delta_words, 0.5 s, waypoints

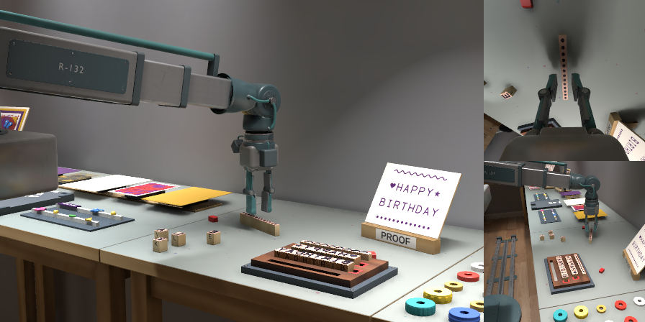R 36 329 1505, 0 100 0, 85 0 52, 26. Base. Camera 381, 0 15 99, 100 0 0

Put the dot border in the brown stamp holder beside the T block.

R down 22 tipaway 0 close 19 B500500500
